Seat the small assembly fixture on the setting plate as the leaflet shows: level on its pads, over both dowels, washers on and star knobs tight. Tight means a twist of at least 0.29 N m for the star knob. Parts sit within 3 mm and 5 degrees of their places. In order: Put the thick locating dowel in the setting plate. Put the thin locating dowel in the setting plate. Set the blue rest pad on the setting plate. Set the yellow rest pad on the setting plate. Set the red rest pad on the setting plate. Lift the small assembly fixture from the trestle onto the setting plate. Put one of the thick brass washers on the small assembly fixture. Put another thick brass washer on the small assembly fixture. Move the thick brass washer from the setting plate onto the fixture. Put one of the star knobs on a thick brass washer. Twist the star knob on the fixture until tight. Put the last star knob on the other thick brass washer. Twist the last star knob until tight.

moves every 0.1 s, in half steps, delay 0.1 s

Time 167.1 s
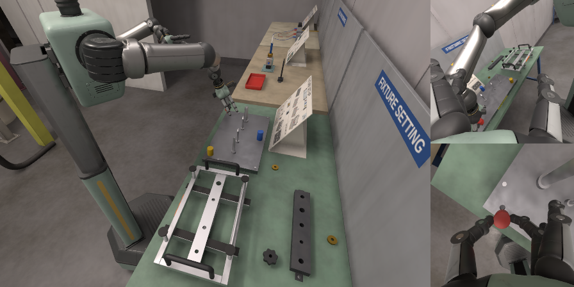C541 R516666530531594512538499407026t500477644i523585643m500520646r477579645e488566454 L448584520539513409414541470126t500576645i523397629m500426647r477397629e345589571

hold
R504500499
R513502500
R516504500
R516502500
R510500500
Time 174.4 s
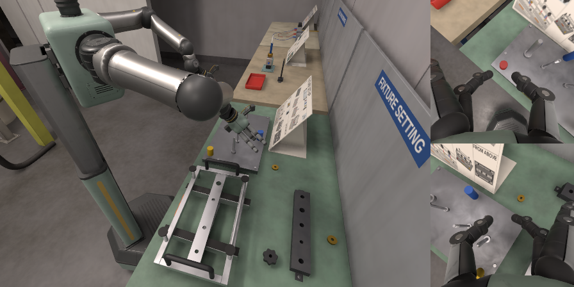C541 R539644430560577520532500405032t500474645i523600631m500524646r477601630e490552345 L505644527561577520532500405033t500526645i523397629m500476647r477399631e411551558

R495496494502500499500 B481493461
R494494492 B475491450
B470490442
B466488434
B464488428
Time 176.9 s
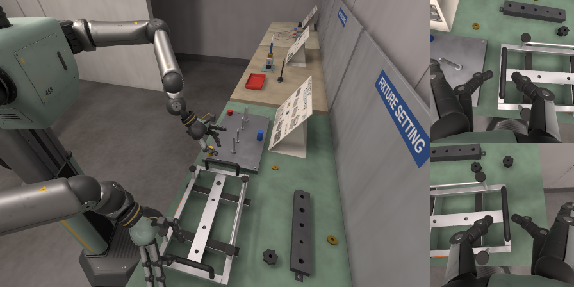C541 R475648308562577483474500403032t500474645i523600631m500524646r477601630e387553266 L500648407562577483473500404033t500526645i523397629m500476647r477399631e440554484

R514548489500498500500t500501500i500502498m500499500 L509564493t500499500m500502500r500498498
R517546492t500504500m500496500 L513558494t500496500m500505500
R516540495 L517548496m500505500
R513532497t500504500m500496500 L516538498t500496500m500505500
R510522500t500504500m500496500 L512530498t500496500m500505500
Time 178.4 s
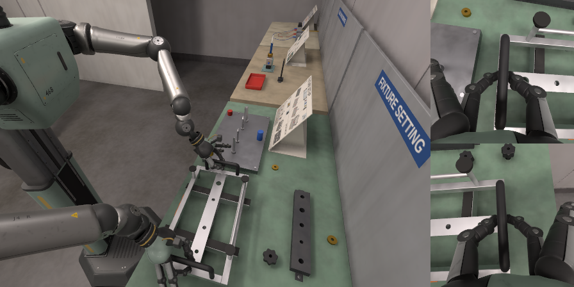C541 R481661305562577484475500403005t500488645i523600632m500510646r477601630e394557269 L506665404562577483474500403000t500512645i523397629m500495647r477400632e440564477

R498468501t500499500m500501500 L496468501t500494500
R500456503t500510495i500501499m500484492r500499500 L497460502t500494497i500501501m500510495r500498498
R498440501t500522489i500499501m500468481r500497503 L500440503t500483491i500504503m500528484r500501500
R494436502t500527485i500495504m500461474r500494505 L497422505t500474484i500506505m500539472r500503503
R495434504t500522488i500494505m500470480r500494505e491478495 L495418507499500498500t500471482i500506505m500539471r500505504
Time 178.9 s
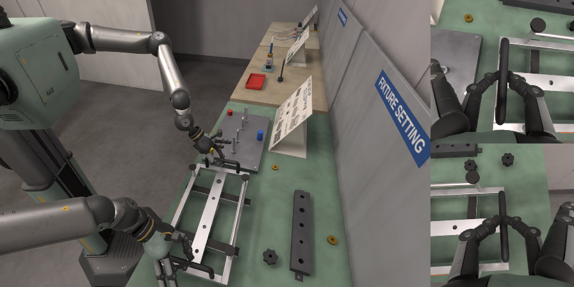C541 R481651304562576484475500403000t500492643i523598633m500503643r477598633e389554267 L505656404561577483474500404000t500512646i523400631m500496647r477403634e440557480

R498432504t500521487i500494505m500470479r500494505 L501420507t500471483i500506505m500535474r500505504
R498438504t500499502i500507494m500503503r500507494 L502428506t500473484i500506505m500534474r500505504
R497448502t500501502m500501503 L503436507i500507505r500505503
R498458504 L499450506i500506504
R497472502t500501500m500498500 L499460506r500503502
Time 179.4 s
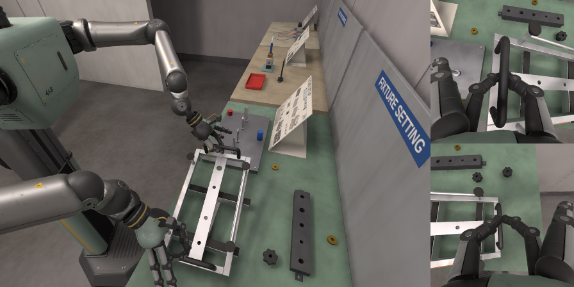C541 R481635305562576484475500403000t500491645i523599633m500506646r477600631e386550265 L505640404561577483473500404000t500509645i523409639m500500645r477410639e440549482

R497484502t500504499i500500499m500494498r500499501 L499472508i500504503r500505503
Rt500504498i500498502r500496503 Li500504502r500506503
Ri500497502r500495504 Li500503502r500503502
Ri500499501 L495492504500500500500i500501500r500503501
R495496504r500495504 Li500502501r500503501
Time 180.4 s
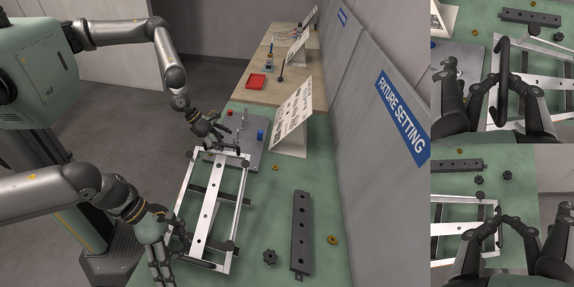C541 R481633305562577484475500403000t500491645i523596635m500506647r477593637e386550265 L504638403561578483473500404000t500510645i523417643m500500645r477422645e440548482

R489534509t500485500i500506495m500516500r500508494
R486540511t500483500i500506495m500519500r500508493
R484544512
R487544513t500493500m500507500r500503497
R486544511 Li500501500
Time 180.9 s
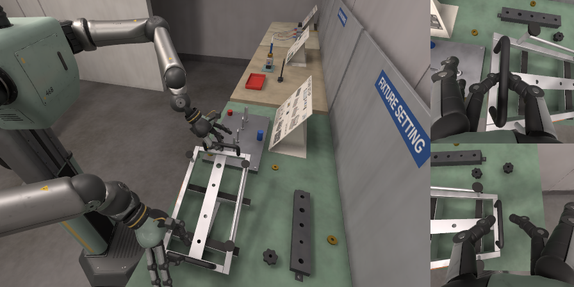C541 R478644307562577484475500403030t500476645i523602630m500524647r477601630e388553266 L504638403561578483473500404000t500510645i523419644m500500645r477422645e440548482

R488542510
R489542512 Li500501500
R489544512 Li500502501
R493542508
R499538506e528510513
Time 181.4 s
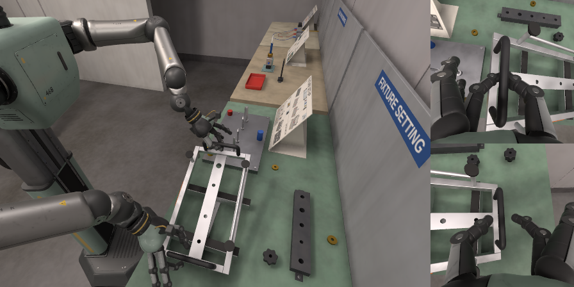C541 R476657309562577484475500403032t500474645i523602630m500524647r477602629e393557268 L504638403561578483473500404000t500510645i523421645m500500645r477422645e440548482

R506534501
R513530500
R512528498t500504500m500496500
R509518498t500506500m500495500
R503510500m500495500
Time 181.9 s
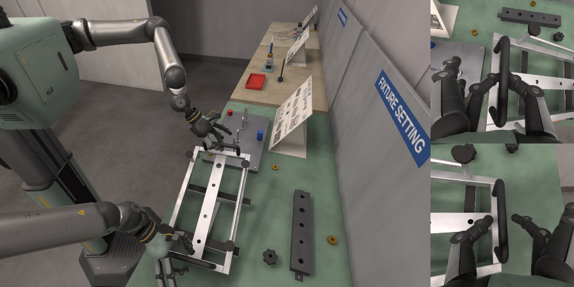C541 R480667308562577484475500403027t500477645i523602629m500522647r477602629e399560271 L504638403561578483473500404000t500510645i523422645m500500645r477422645e440548482

Rt500506500m500495500
Rt500506500m500495500
Rt500506500m500495500
Rt500506500m500495500
Rt500506500m500495500
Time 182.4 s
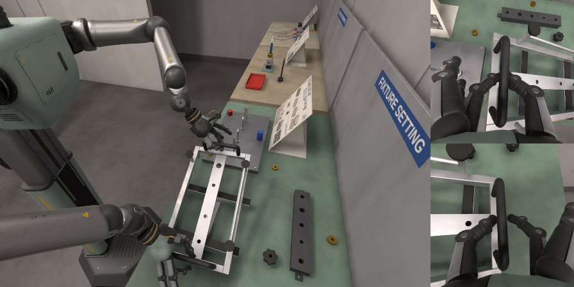C541 R480667308562577484475500403014t500484645i523602629m500515647r477602629e399560272 L504638403561578483473500404000t500510645i523422645m500500645r477422645e440548482

Rt500506500m500495500
Rt500506500m500495500
Rt500506500m500495500
Rm500495500
Rt500501499m500499499
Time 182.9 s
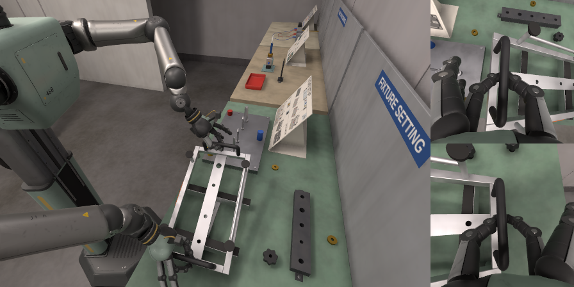C541 R480667308562577484475500403000t500491645i523602629m500509647r477602629e399560272 L504638403561578483473500404000t500510645i523422645m500500645r477422645e440548482

Rt500507496i500498501m500490495r500498502
Rt500516491i500495504m500478487r500496503
R496496501t500524486i500494505m500467478r500494505
Rt500519489i500494505m500474484r500494505
Rt500512494i500494505m500484491r500494505
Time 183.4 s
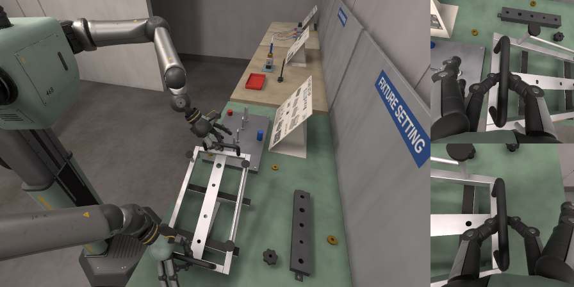C541 R480667309562577484475500403000t500493644i523597634m500505645r477597633e399560272 L505638403561578483473500404000t500510645i523422645m500500645r477422645e440548482

Rt500505497i500493505m500493497r500493505
Rt500500499i500493504m500501500r500493504
Ri500493504r500493504
R496492501r500494504
R496486501t500506497i500500501m500493497r500499501
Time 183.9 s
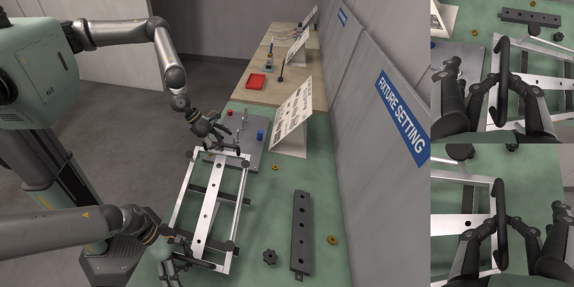C541 R480667308562577484475500403000t500491645i523587640m500507645r477587640e399560271 L505638403561578483473500404000t500510645i523422645m500500645r477422645e440548482

R496480498t500516492i500501499m500479488r500501500
R498476497t500525485i500498501m500468477r500499501
R496468495t500526484i500498501m500469477r500495503 L497484505
R495468497i500494503m500470478
R496476498i500494503r500495502
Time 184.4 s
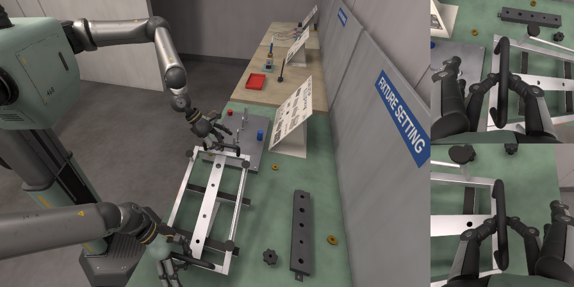C541 R480663307562577484475500403000t500491644i523585642m500503644r477584642e396558270 L505638403561578483473500404000t500510645i523422645m500500645r477422645e440548482

R497484500t500525485r500496502
Ri500496502r500496502
Rt500526485m500469478
R500488500i500497501r500497501
R499480498
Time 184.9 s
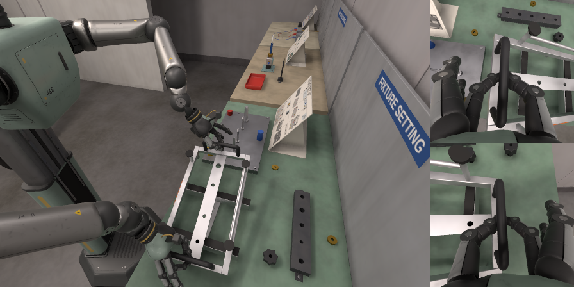C541 R480663307562577484475500403000t500492644i523578645m500503644r477578645e396558270 L505638403561578483473500404000t500510645i523422645m500500645r477422645e440548482

R498470497
R496456495 L498486507
R497444493
R499434493 L498484507
R498428494 L498484507
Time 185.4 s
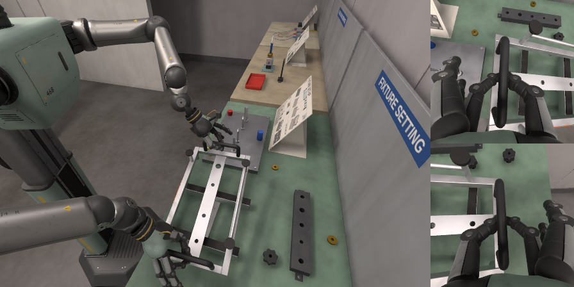C541 R480653306562577484475500403000t500492644i523577645m500503644r477577645e390555267 L505637404561578483473500404000t500509645i523422645m500500645r477422645e440548482

R499426496 L498484507
R499422496
R499426498 L499486506
R500434500
R500448503
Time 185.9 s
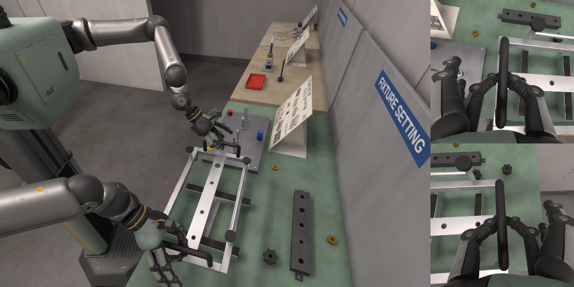C541 R480636304562577484475500403000t500492644i523577645m500503644r477577645e385551265 L505637404561578483474500404000t500509645i523422645m500500645r477422645e440547483

R500458503 L497488505
R500470503
R500476503
hold
R497484502
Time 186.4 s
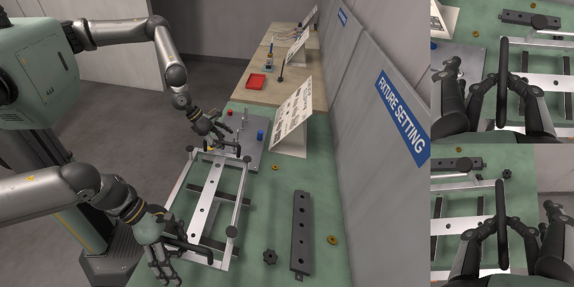C541 R480633304562577484475499403000t500492644i523577645m500503644r477577645e385550265 L506636404561578483474500404000t500509644i523422645m500500645r477422645e440547483

hold
hold
hold
B501504500
B504510499
B506518499
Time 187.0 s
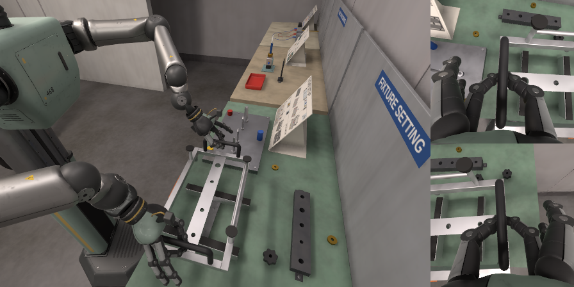C541 R480633306562577484475500403000t500492644i523577645m500503644r477577645e385550267 L506636406561577483473500404000t500509644i523422645m500500645r477422645e441547485

B509525499
B511532499
B513538498
B515545497
B517550497
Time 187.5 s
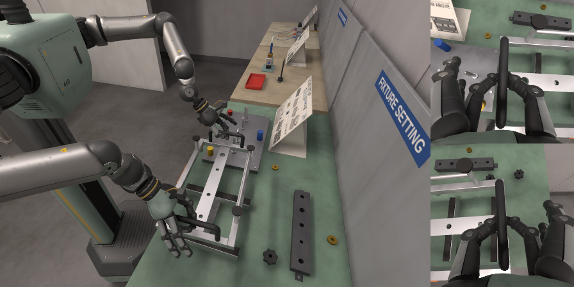C541 R486632324562577483474500403000t500492644i523577645m500503644r477577645e391550285 L512636424561578483473500404000t500509644i523422645m500500645r477422645e447547503

B518554497
B520557497
B521562497
B522565497
B523566497
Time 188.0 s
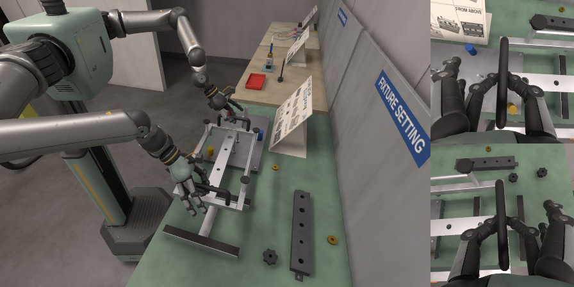C541 R496632359562577482473500404000t500492644i523577645m500503644r477577645e399550318 L524636458561578482472500404000t500509644i523422645m500500645r477422645e459547535

B523566497
B522565497
B523566496
B522563496
B521562497
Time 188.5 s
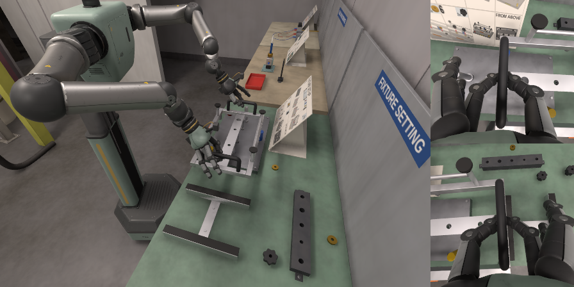C541 R507632393561577481471500404000t500492644i523577645m500503644r477577645e409550354 L536636492560577481470500405000t500509644i523422645m500500645r477422645e472547570

B520558497
B518553497
B517550498
B515543498
Lm500534473 B513538498
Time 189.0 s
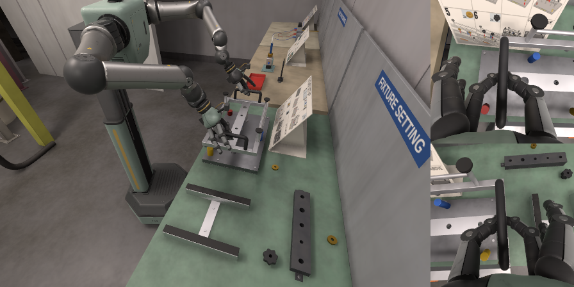C541 R515632418561577481471499404000t500492644i523577645m500503644r477577645e418550382 L545636516560577481469500405000t500509644i523422645m500500645r477422645e483547597

B511532498
B508524499
B505517499
B503511499
hold
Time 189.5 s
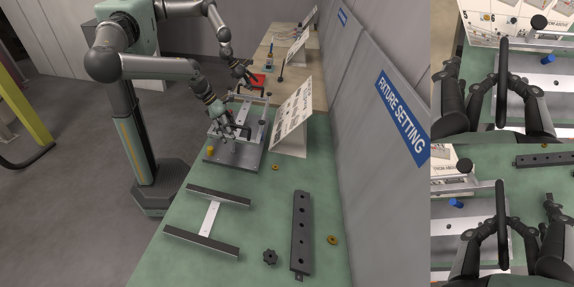C541 R519632430561577480470499405000t500492644i523577645m500503644r477577645e421550394 L549636528560577480469500405000t500509644i523422645m500500645r477422645e487547609

hold
hold
hold
hold
hold
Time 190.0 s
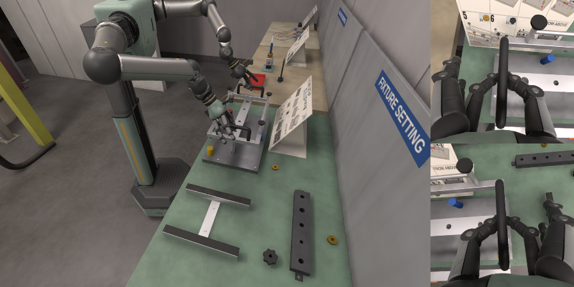C541 R519632429561577481470500405000t500492644i523577645m500503644r477577645e421550394 L549636527560577480469500405000t500509644i523422645m500500645r477422645e487547609

hold
hold
hold
R493492503 L494492502
L494494505
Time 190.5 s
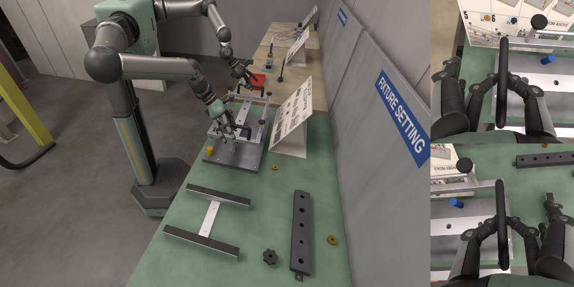C541 R519632429561577481470500405000t500492644i523577645m500503644r477577645e421550394 L549636527560577480469500405000t500509644i523422645m500500645r477422645e487547609

R494494505 L492496506
R494496505 L492496506
R493496503 L494496505
R493498503 L493498503
R490500503 L493498503
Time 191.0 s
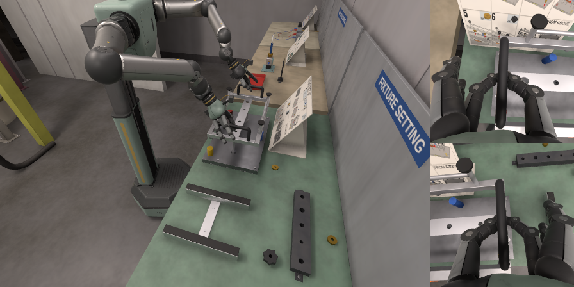C541 R519634430561577480470500405000t500492644i523577645m500503644r477577645e422551394 L549638528560577480469500405000t500508644i523422645m500500645r477422645e487548609

R491498505 L491498505
R494496505 L492498506
R494496505 L492498506
R491496505
L494494505
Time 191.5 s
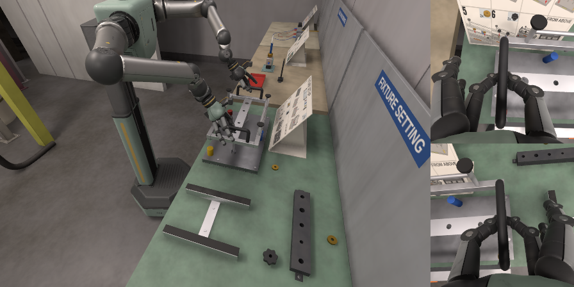C541 R518636430561577481470500405000t500492644i523577645m500503644r477577645e422551394 L548640528560577480469500405000t500508644i523422645m500500645r477422645e487549609

R494494502 L494496505
R494498502 L494500505
R494502502 L495502504
R494504502 L495504504
R493506503 L495506504
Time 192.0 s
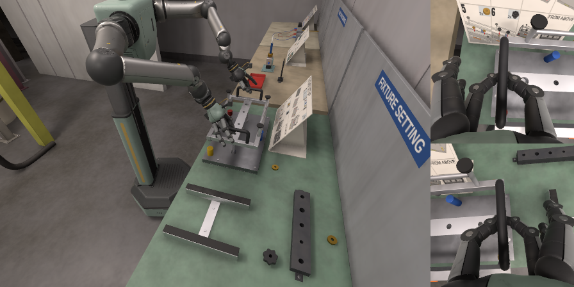C541 R518638430561577481470500405000t500492644i523577645m500503644r477577645e422552394 L548643528560577480469500405000t500508644i523422645m500500645r477422645e487550609

R493508503 L494508505
R493512503 L494512505
R493516503 L494516505
R493518503 L494520505
R495516504 L494518505
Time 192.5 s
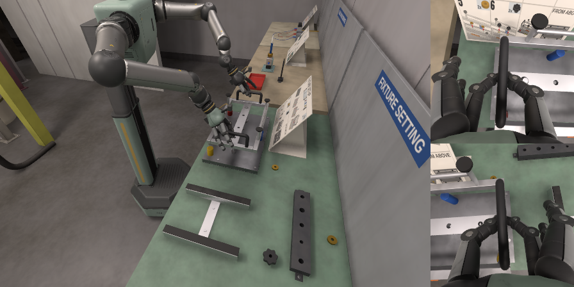C541 R518645430561577480470500405000t500492644i523577645m500503644r477577645e424553395 L548649528560577480469500405000t500508644i523422645m500500646r477422645e487554608

R493514503 L494514505
R493510503 L494512505
R493508503 L494508505
R493504503 L494504505
L495504507
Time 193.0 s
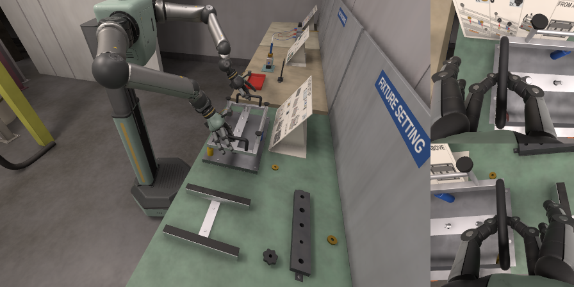C541 R517649430562576480470500405000t500492644i523577645m500504644r477577645e425555395 L547652528561577480469500405000t500509644i523422645m500499646r477422645e487557607

hold
L498506504
hold
hold
L494498502
